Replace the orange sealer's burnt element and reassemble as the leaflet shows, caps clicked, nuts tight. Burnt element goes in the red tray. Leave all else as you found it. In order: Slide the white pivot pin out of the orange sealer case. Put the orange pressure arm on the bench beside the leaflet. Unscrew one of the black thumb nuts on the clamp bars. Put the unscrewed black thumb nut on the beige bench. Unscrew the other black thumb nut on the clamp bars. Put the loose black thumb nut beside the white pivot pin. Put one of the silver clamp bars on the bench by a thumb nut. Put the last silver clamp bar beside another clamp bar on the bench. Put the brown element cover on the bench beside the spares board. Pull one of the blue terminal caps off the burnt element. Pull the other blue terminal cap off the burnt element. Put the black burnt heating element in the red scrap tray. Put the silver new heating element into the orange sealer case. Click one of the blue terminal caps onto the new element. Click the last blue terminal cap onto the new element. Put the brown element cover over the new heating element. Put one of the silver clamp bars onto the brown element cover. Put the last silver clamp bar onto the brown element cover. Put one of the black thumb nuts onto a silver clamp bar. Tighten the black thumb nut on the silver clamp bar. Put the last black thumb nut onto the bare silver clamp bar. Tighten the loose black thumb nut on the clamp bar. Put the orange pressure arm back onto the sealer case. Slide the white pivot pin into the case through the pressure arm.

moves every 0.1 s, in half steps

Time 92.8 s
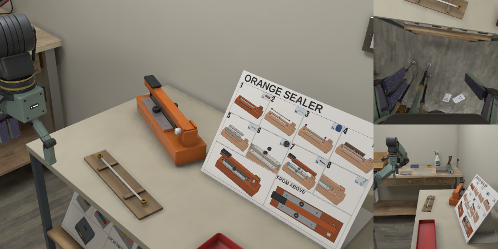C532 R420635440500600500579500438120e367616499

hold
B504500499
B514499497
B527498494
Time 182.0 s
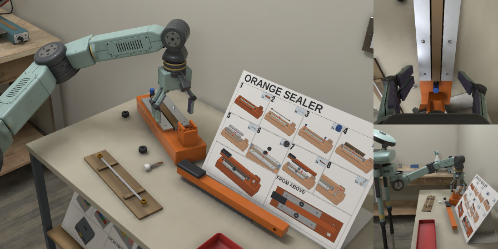C532 R492672542500600500591500541097e406638552

R502500500500502498500
hold
R500500500500500500500
R500502500
R500514500
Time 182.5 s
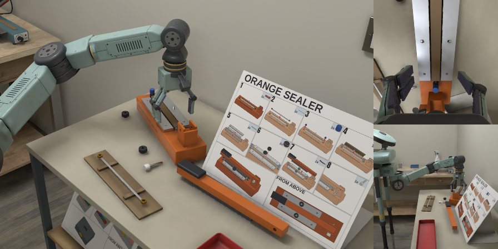C532 R492672542500600500592500540097e406638552

R500528500
R500530500
R500522500
R500512500
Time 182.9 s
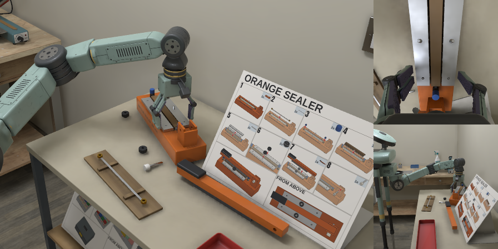C532 R492677542500600500592500540097e406641554

R500506500
hold
R500500500500500500483
hold
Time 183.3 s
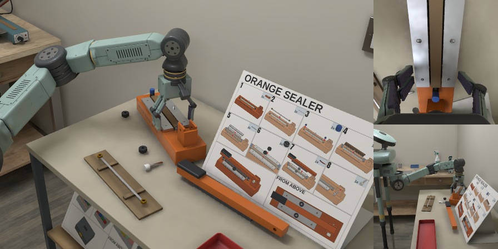C532 R492678542500600500592500540096e405642554

hold
hold
hold
hold
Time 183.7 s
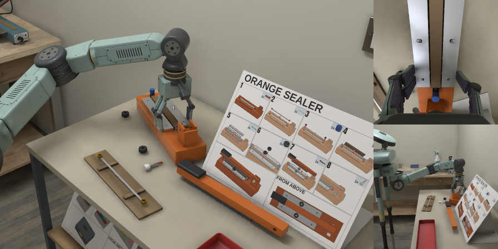C532 R492678542500600500592500540086e405641554

hold
R500500500500500500504
hold
hold
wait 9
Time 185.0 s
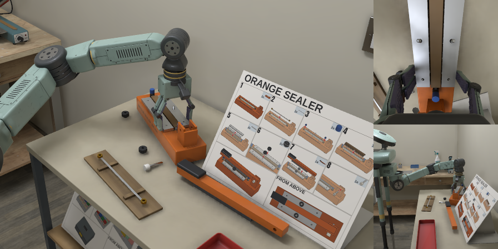C532 R492678542500600500591500540086e405641554

hold
hold
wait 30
R500496500
R500490500
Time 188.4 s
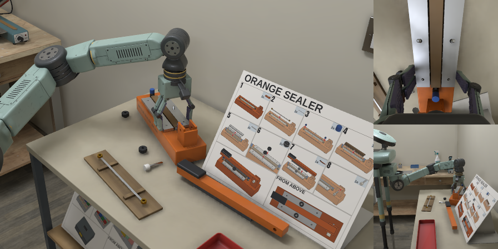C532 R492678542500600500591500540086e405641554

R500486500
R500482500
R500478500
R500476500
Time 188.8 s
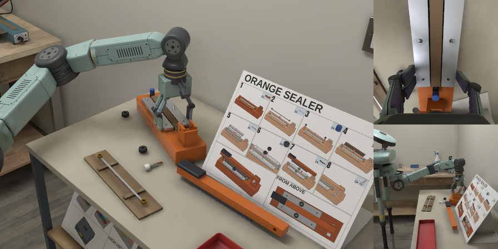C532 R492677542500600500591500541086e406641554

R500478500
R500486500
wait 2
R500496500
R500502500502500500510
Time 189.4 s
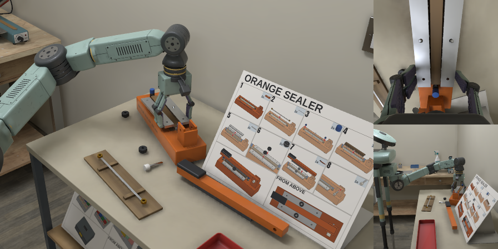C532 R492675542500600499591500541083e406640553

R500502500502500500507
hold
hold
hold
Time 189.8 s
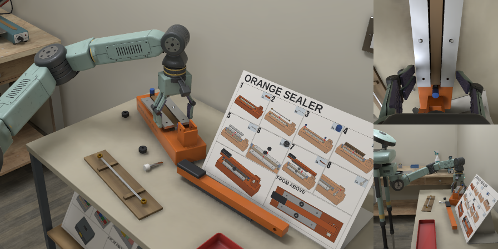C532 R492675542500600500591500541090e406640553

hold
R500486500
R496470498
R483468494
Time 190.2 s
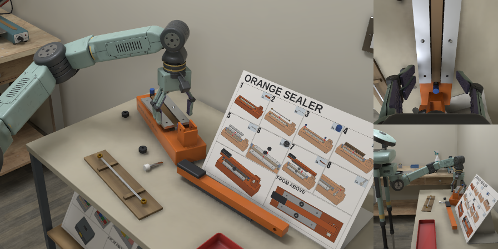C532 R491671542500600500591500541090e406639553

R471478489500498500460
R471488491500498500460
R477494492498498500460
R487500495498498502460
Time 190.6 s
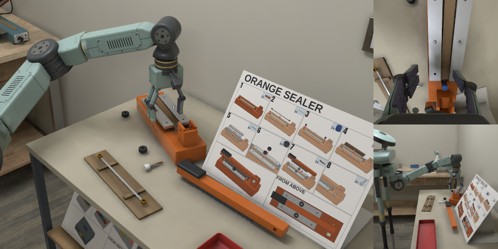C532 R485669540500600500591500542073e401637554

R496500498500500502462
hold
R500500500500500500500
hold
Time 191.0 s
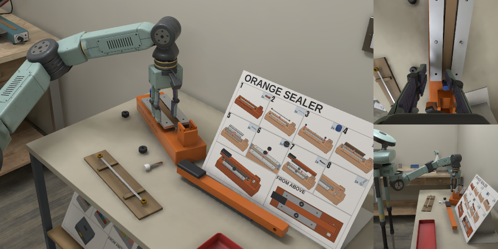C532 R485669540500600500591500542039e401637554

hold
hold
R502510500
R502520502
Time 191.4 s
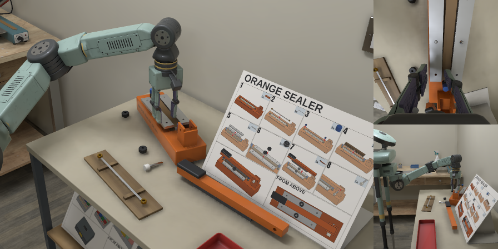C532 R485671540500600500591500542039e401637554

R500520502
R500514500
R500508498
R500506500
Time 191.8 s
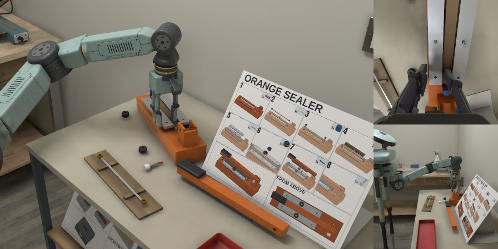C532 R486673540500600500591500542039e401639555

hold
hold
R500498500500500500482
hold
R500500500
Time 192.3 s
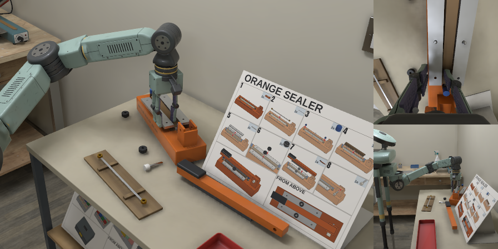C532 R486674540500600500591500542033e401639555

hold
hold
hold
hold
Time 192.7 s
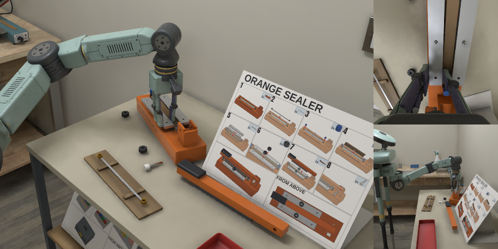C532 R485674540500600500591500542030e401639555

hold
hold
R500498498504502502500
R498494496508504503500
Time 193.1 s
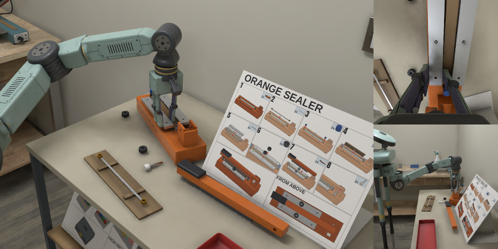C532 R485673540499600502591500541029e401639555

R498486498
R498480498
R500476500502500500500
R500478500
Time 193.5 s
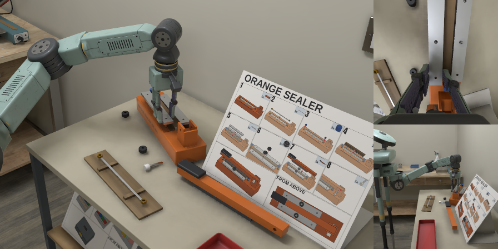C532 R485669540499600504591500540029e401636554

R500488500
R500496500
hold
hold
R490488503500494500500
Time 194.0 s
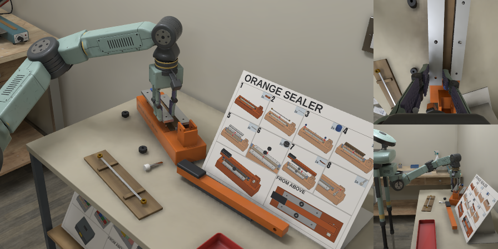C532 R485668540498600504591500540029e402635553

R476482506502488500500
R459496510502480500500
R443518511500472502500
R435536516498468502500e438520526
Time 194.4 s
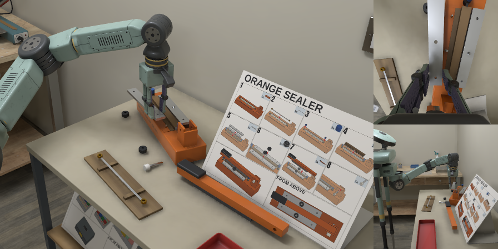C532 R477668541498600505584499554029e393634556

R435546516500468502500
R443558513500472502500
R457564510500478502500
R474560506500486502500
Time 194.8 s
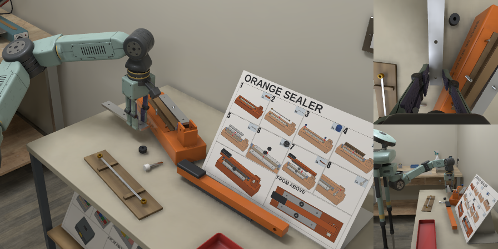C532 R464681544497600504571500571029e380640561

R490546503500494500500
R496534500
R498522500
R500512500
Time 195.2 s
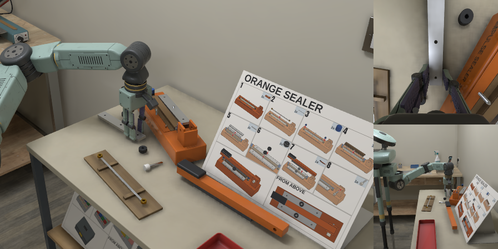C532 R463689545497600504569500572029e378644562

R500506500500500500510
R500502500500500500508
hold
hold
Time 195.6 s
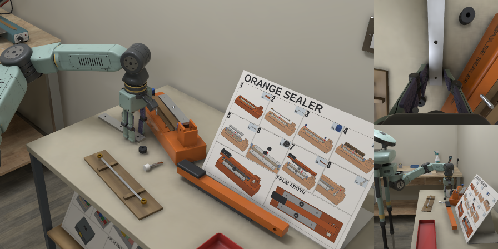C532 R463690545497600504569500572038e378645562

hold
hold
R502476500
R504450500
R510426499500504500500
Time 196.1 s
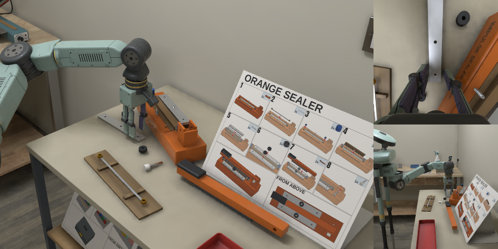C532 R463685545497600504569500573038e379642561

R522410500500508500500
R546416500498516500500
R570436501498524498500
R593470501498532498500
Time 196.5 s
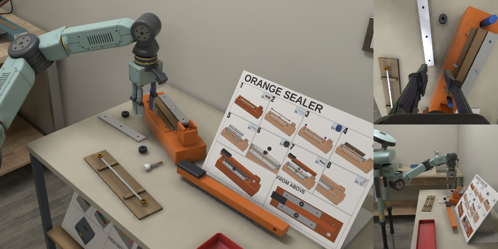C532 R473667545498600503577500564038e389634557

R600500500498534498500
R593514501498530496500
R579516503498526496500
R558514500500520498500
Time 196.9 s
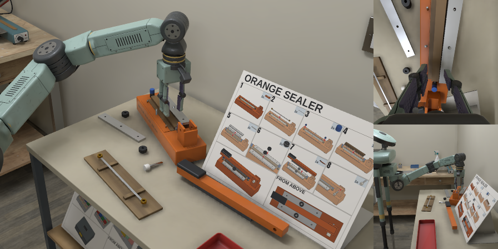C532 R492668545499600500589501545038e408636551

R540512500500514498500
R520506500
hold
hold
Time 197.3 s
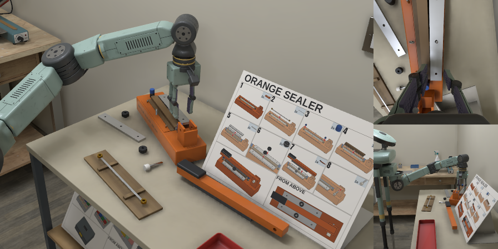C532 R498669545500600500592501539038e412637549

hold
R500512502
R500522502
R500520500
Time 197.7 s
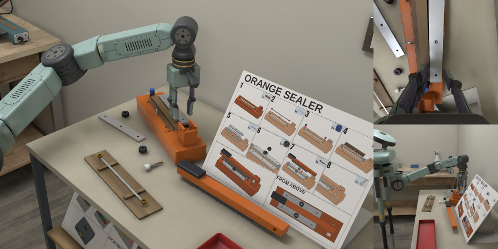C532 R498671545500600500592500539038e412639550

R500514500
R500510500
hold
R500502500
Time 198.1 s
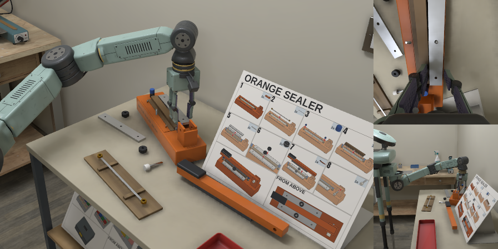C532 R498674545500600500592500539038e412640550

R500500500500500500483
hold
hold
hold
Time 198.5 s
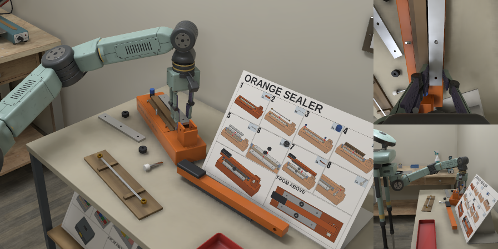C532 R498674546500600500592500539030e412640550

hold
hold
hold
hold
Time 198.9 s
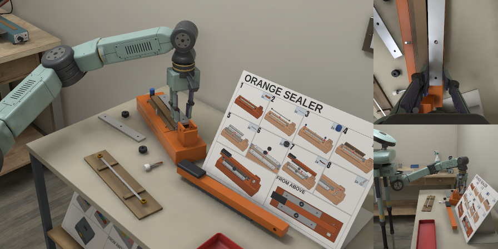C532 R498674546500600500592500539030e412640550

R500500500502500500500
R502498500506498501500
R506494499508498503500
R504486500506498503500
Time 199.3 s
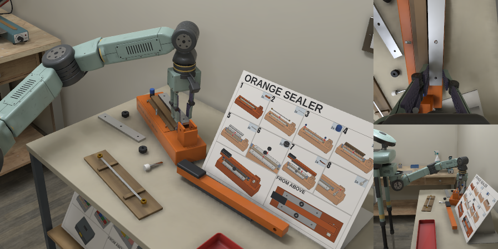C532 R498673545499600503592500540029e413639549

R502478500
R500476500
R500478500
R500486500502500500500
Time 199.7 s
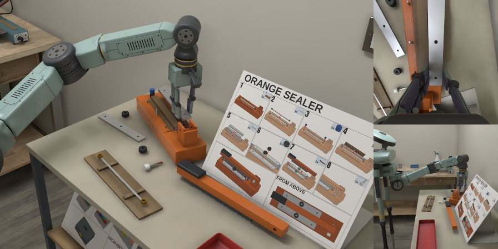C532 R498669545498600504591500540029e414636547

hold
hold
hold
R490484499500498500500
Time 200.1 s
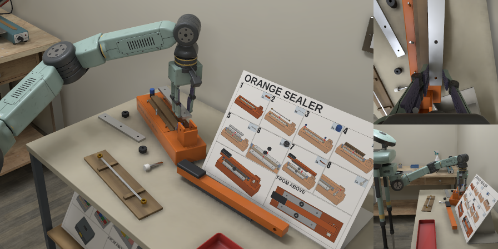C532 R498668545498600505591500540029e414636547

R478472496500494500500
R451478489500488500500
R426496483500482502500
R414512480500478502500
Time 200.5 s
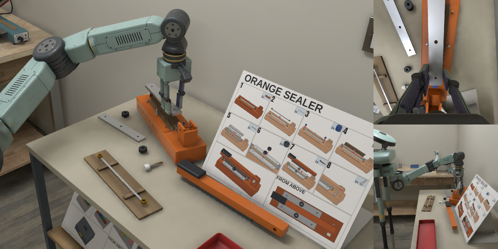C532 R488665543498600505587499548029e405633551

R410522478500476502500
R410528478498476502500
R408532479498476502500
R410538480498476502500
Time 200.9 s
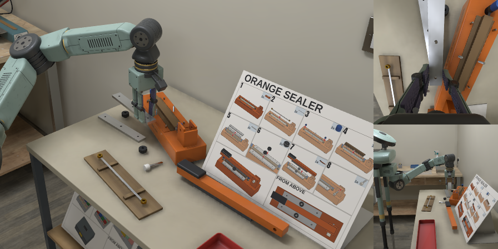C532 R469670538498600505577499563029e386635558

R414544480498478502500e422526522
R430552483498482502500e437528516
R449554487498486502500e453528513
R467552493500492502500e471524509
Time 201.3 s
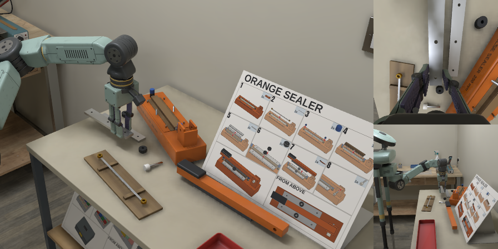C532 R453682534497600504567499574029e372640561

R486542497500496502500e488516505
R496532498
R500522498
R500514500
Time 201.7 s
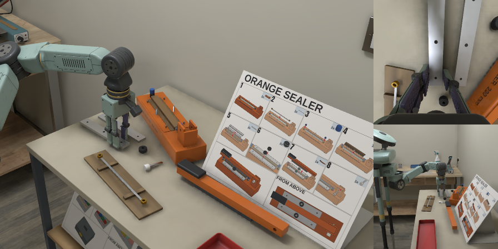C532 R451688534496600503566500575029e370644562

R500506500500500500510
R500502500500500500508
hold
hold
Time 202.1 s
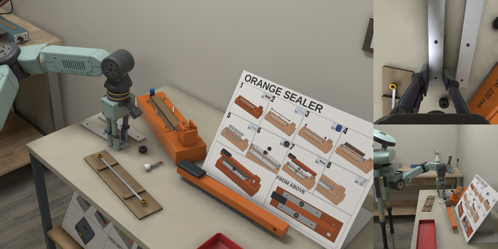C532 R451690534496600503566500575029e370644562

hold
hold
hold
hold
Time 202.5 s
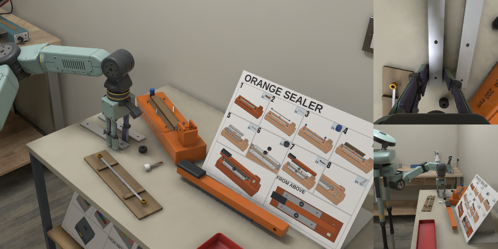C532 R451690534496600503566500575038e370644562

hold
hold
R502478502
R511454505500504500500
R533440513498512498500
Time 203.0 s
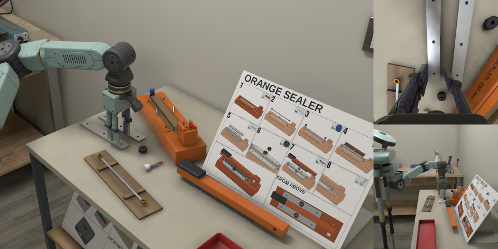C532 R452685535496600503567500574038e371642562

R559438525498520498493
R579446533498526498500
R588456536498528498500
R590462538498530498500
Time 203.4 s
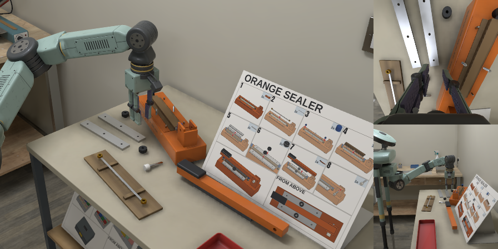C532 R471672542498600501581501559031e385638559

R588466538500530496500
R580476535500526496500
R569486530500522496500
R544504520500516498500
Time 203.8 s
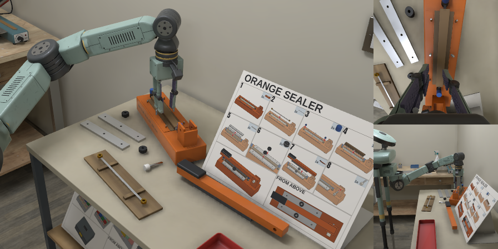C532 R485667549499600499590501544031e401637554

R523516510502508498500
R509516505
hold
hold
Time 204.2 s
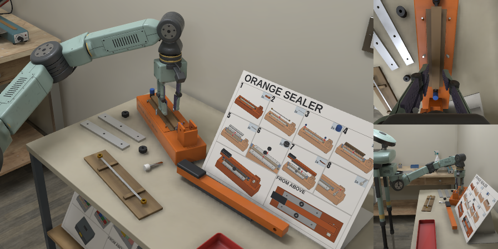C532 R488669550500600500591500541031e403639554

hold
R500514500
R500528500
R500530500
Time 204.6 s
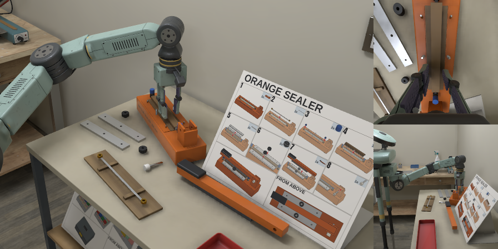C532 R488673550500600500591500541031e403640555

R500522500e494498503
R500512500e492488499
R500506500e494484497
hold
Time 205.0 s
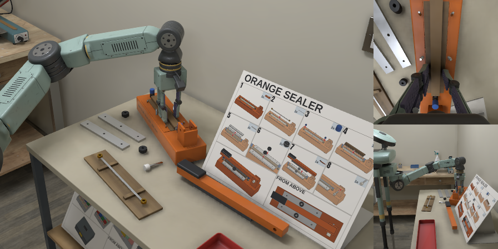C532 R488676550500600500591500541031e401639555

R500500500
hold
R500500500500500500485
hold
hold
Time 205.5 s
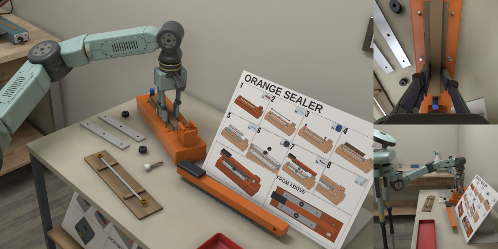C532 R488676550500600500591500541024e401638555

hold
hold
hold
R500500500500500500494
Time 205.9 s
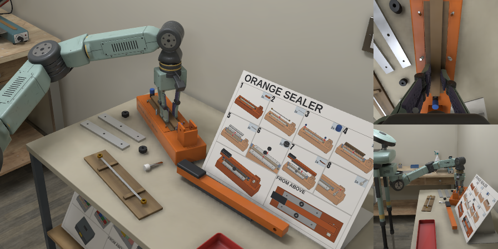C532 R488676550500600500591500541021e401638555

hold
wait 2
R500486500
R500468498
R501452492
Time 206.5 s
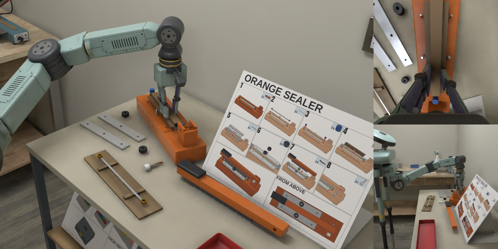C532 R488673550500600500591500541021e402637554

R504442484
R508438461500496500500
R514438436500492500500
R516454418500490500500
